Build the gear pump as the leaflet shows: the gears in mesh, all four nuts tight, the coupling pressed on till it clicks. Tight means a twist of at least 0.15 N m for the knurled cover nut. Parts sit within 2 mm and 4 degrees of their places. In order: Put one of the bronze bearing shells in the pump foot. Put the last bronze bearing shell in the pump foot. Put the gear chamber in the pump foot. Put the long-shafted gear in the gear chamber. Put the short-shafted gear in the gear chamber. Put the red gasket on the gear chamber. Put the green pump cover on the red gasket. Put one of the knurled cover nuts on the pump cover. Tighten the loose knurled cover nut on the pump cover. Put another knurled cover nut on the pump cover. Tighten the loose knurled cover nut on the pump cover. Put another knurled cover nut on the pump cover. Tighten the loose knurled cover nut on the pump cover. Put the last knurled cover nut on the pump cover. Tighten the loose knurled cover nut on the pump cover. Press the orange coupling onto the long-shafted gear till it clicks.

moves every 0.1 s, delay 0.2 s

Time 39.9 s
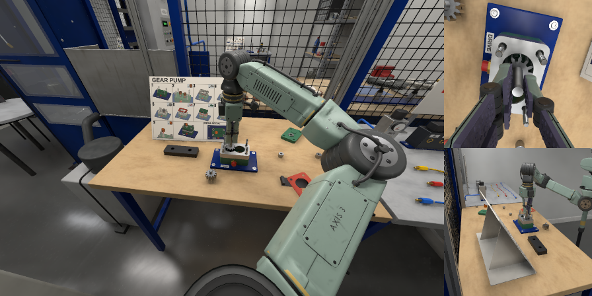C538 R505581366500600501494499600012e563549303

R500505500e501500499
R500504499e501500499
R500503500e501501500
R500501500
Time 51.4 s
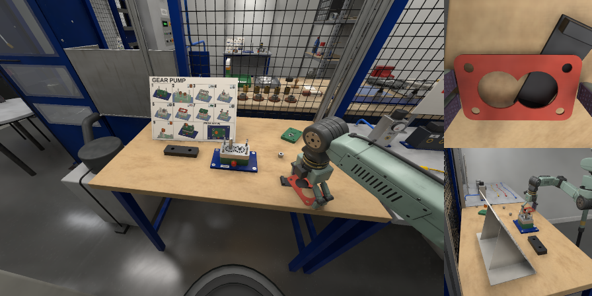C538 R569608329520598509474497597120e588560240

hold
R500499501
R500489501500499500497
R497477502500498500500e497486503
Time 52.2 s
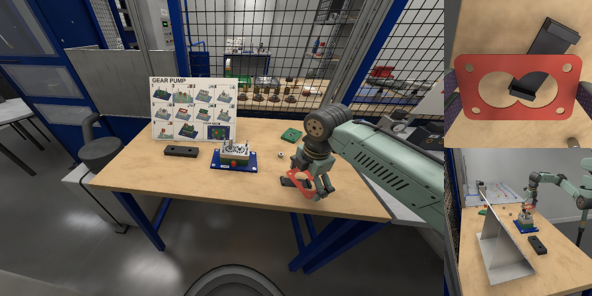C538 R566598331518598509467498594116e587556241

R455477521494475503500e493489542
R455480521495475503500e491491543
R454481521495474503500e488492544
R452483521495474503500e486494545
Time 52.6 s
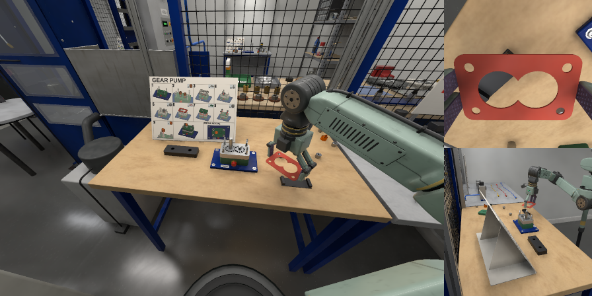C538 R548588339513599506437504578116e585549258

R451485522496473504500e483496546
R452488522497473504500e482498544
R453491522497474504500e480500543
R454493521497475504500e479502542
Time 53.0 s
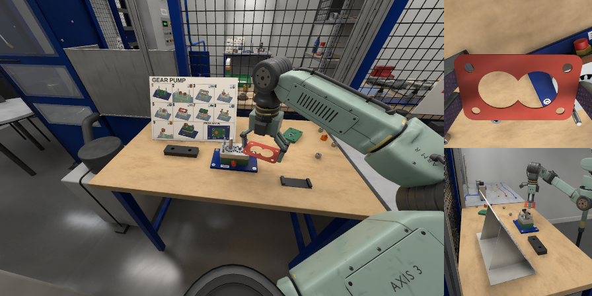C538 R528581348507600503413505549116e579546276

R462496517498479504500e482503533
R472498513499484503500e486503524
R486499507500492502500
hold
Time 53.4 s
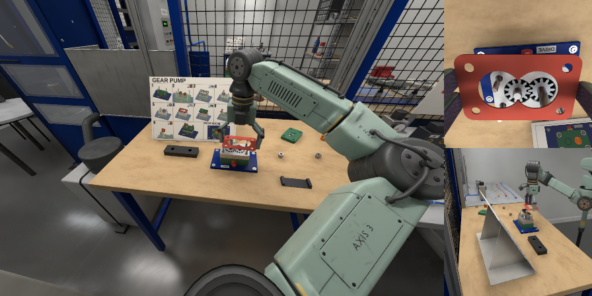C538 R511578356501600500401501517116e570547293

R500500500
hold
R500500501
R502500510
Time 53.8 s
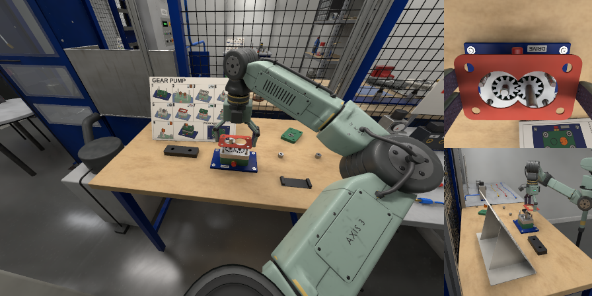C538 R508578357500600500401500513116e568547296

R503501519
R503504521
R502508517e494502508
R502512510e498503504
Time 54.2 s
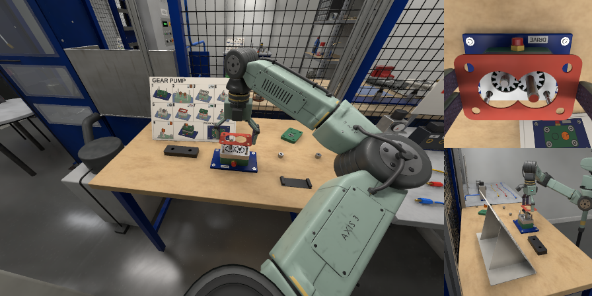C538 R509579362500600500401500513116e567548298

R501514504e502506501
R500510501e503505500
hold
R500500500
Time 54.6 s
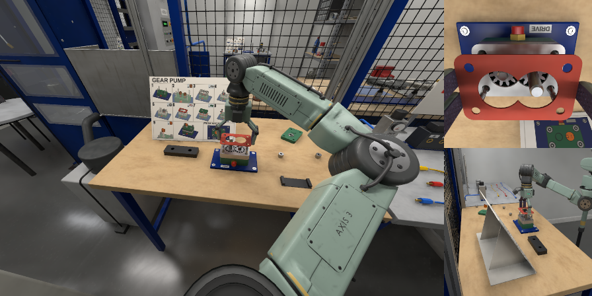C538 R510583365500600500401500513116e566550301

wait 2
R500502500
R500504500500501500500
R501508500
R501510500
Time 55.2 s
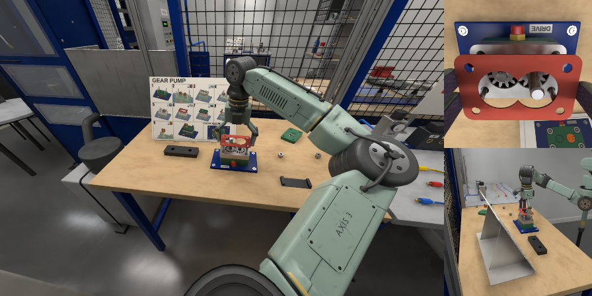C538 R510585366500600500401500513116e566551301

R500510500
R500513500
R500512500
R500511500
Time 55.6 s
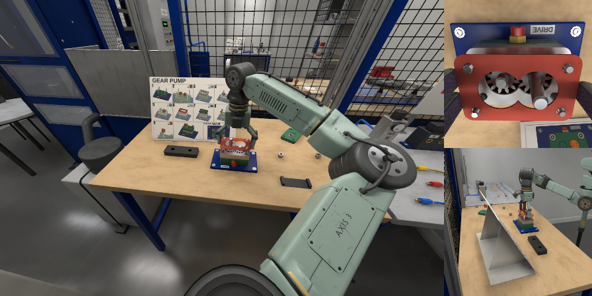C538 R510588365500600500401500514116e567553300

R500510500e501502499
R500510500
R500506500
hold
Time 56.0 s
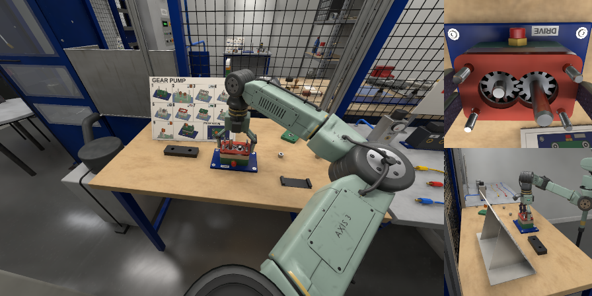C538 R510593365500600500401500514116e568554300

hold
R500501500500500500504
R500500500
hold
hold
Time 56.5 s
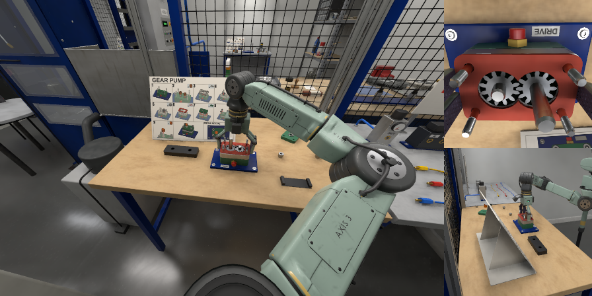C538 R510593365500600500401499514116e568555300

hold
R500491500
R500482500
R500471500e493484501
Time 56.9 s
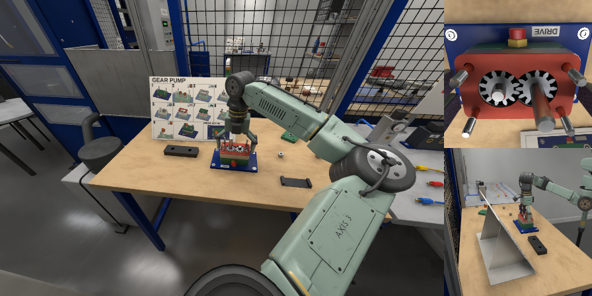C538 R510593365500600500401500514120e568555300

R500465500e491480501
R500462500e490480501
R500465500e490482501
R500473500
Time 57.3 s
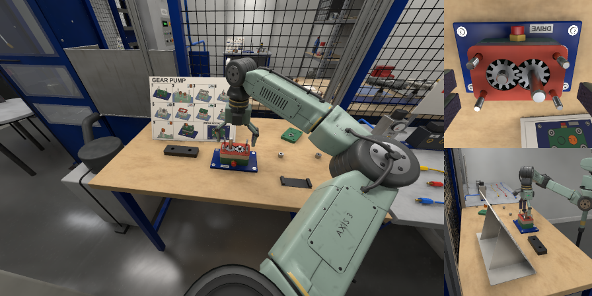C538 R510583365500600500401500514120e566550300

R500480500
R500490500
hold
hold
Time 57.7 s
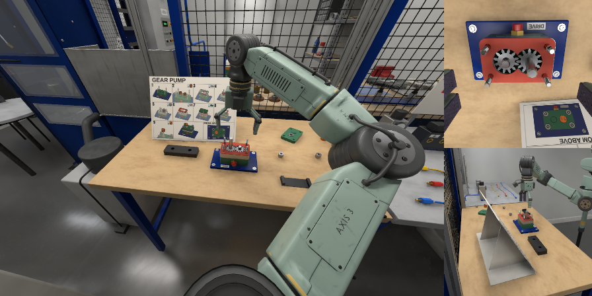C538 R510571365500600500401500514120e563544300

R500500500
hold
B501498500
B505494500
B511487500
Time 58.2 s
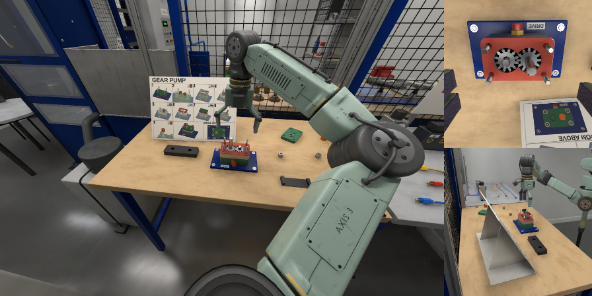C538 R510570365500600500401500514120e563543301

B517480500
B522473500
B527468500
B531464500
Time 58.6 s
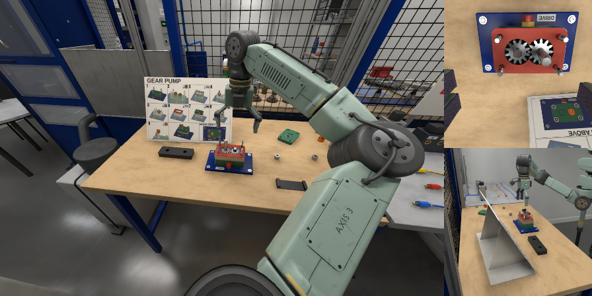C538 R510570365500600500401500514120e561543300

B533460500
B535458500
B535458500
B535458500
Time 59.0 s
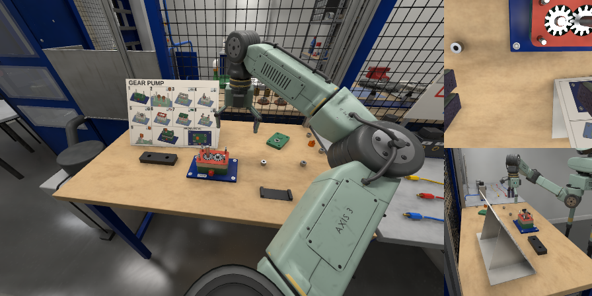C538 R510570365500600500401500514120e560543299

B534460500
B532462500
R500500500 B529466500
B524471500
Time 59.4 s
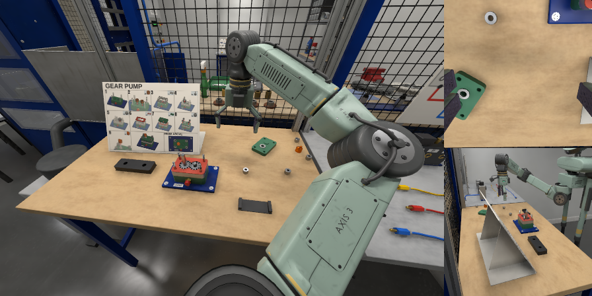C538 R510570365500600500401500514120e560544299

B518478500
B513484500
B507491500
hold
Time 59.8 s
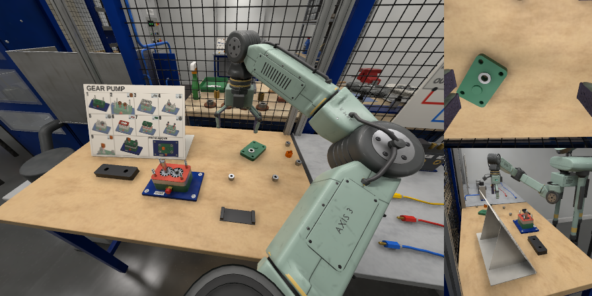C538 R510570365499600500401499514120e562544300

hold
hold
hold
hold
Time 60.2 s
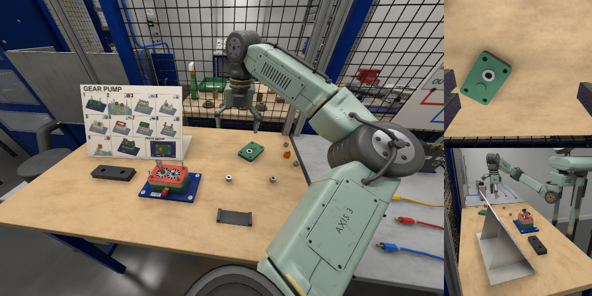C538 R510570365500600500401500514120e563544301

R509511505501507500472
R519523511502515500500
R529536517503522500500e514514492
R532540519502525500500e513515493
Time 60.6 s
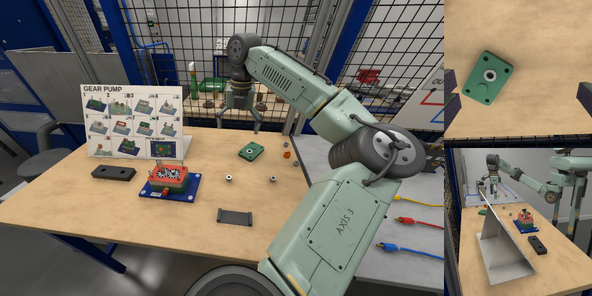C538 R512573367500600501402500520117e563544300

R533542519500527500500e511517496
R531541518498526501500e507517500
R524535513498519501500e505515501
R514527508499511500500e504512500
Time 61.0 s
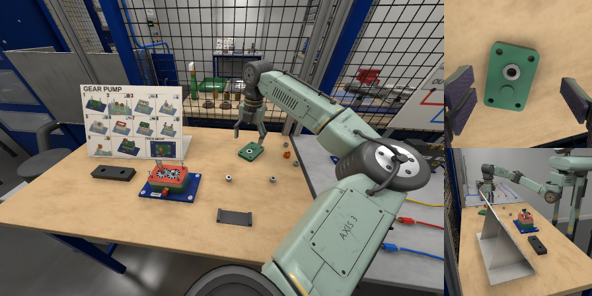C538 R525589374500600502415499553092e568551298

R505515503
R501505501
R500500500500500500500
hold
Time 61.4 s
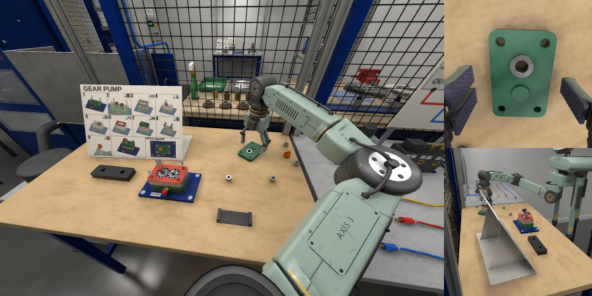C538 R530599377500600500424500565092e570556298

R500501500
R499506502500501500500
R499512505500503500500
R499516504
